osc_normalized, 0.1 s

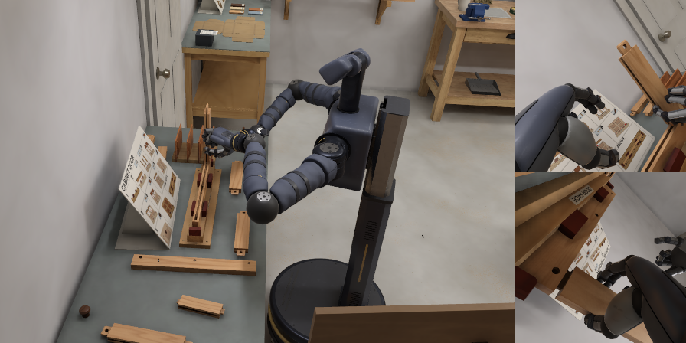R 578 -5 163, 96 28 2, -28 96 0, 42, tips 15 17 124, 24 74 125, 6 74 125, -10 43 56, -22 42 51. L 500 147 269, 54 -22 -82, -76 30 -58, 66, tips 15 -6 125, 24 -87 126, 7 -87 126, -10 -40 66, -22 -39 59. Base. Camera -58 1660 1268, 21 -80 -56, -96 -28 5

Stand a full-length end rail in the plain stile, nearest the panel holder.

[0.000, 0.000, -0.017, 0.000, 0.000, 0.000, 0.43, 0.000, 0.000, 0.000, 0.000, 0.000, 0.000, 0.000, 0.000, 0.000, 0.000, 0.000, 0.000, 0.000, 0.000, 0.000, 0.000, 0.000, 0.000, 0.000, 0.000, 0.000, -0.37, 0.000, 0.000, 0.000, 0.000, 0.000, 0.000, 0.000, 0.000, 0.000, 0.000, 0.000, 0.000, 0.000, 0.000, 0.000, 0.000, 0.000, 0.000]
